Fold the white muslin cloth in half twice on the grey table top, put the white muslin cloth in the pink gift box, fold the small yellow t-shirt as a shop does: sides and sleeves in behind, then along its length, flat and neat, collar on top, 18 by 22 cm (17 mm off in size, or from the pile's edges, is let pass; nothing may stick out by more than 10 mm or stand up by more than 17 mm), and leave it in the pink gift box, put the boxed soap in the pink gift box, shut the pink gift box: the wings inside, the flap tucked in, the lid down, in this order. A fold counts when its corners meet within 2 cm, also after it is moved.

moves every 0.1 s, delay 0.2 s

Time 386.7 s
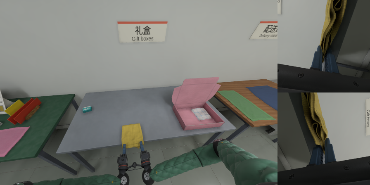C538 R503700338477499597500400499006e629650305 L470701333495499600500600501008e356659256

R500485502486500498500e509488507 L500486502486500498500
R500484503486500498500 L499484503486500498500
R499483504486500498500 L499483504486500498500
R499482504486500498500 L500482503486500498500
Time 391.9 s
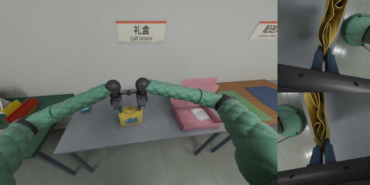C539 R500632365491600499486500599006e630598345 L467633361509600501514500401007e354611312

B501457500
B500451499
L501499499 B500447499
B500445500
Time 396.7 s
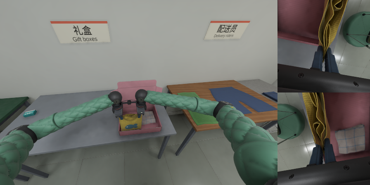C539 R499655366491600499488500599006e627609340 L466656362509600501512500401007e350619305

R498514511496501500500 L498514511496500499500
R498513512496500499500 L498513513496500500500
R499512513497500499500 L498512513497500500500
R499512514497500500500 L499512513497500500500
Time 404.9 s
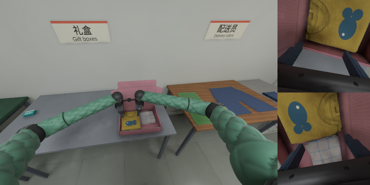C539 R496668394490599512488487598100e621610343 L462668390507599514512513402100e355620309

R502492495 L500491494
R501496498
hold
hold
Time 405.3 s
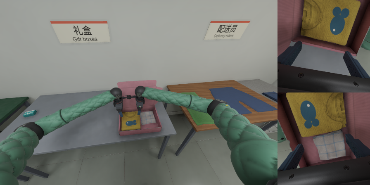C539 R497662391490599506488493599100e621608344 L462662386507599508512507401100e354619310

R500505492500500500495 L503505492500500500495
R499512484499500500500 L506512485499500500500
R499520477499500500495 L508520479
R500524474499500500500 L510524475499500499495
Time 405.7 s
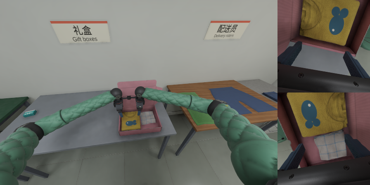C539 R497664387491599505488494599095e621609343 L463664383507599507512507401096e354620309

R500527473498500500495 L510527473498500499500
R500528473 L509528474498500500495
R501529475498500500495 L507529476498500500500
R502530476498500500500 L505530476498500500495
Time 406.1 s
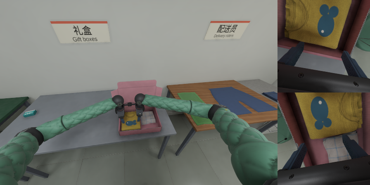C539 R497676377491600503488496599085e623616339 L466676373508600505512504401086e355626304

R502531478498500500495 L503531478498500500500
R502531479498500499500 L502531479498500500495e502511492
R502524485498500499495 L501524485
R501517490 L501517490499500500495
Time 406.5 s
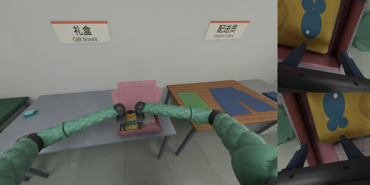C539 R497689368491600500488499599075e623623334 L468689365508600502512501401076e355632300

R501507496500500500495 L501508495
R501502497 L501501498499500500495
R501499499500500500495 L500499499
L500499500500500500495
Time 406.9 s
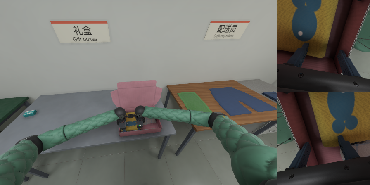C539 R498693366492600499488500599065e623625333 L468693362508600501512500401065e355633298

R500499500500500500495
R500499499 L500499500501500500495
R500499499500500501495
L501499499500500500495
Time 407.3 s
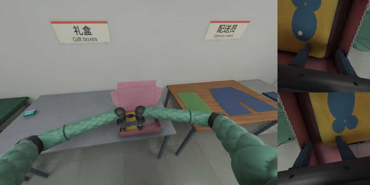C539 R498694366492600499488500599056e623625333 L468693362508600501512500401055e355633298

R500499499500500500495
L500498499500500500495
R500498499500500500495
L500498499500500500495
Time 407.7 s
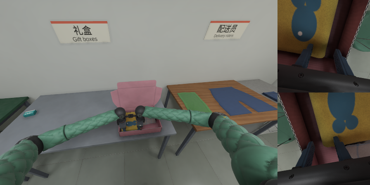C539 R498694366491600499488500599046e623625333 L468694362508600501512500401045e355633298

R501499499500500500495
Re497498503 L501499499500500500495
R500499499501500500495
L500499499500500500495
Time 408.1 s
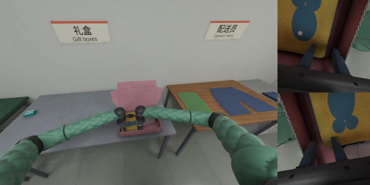C539 R498694366491600498488500599036e623624333 L468694362508600501512500401036e355633298

R500498499500500500495
L500498499501500500495
R500499499500500500495
L500499499500500500495
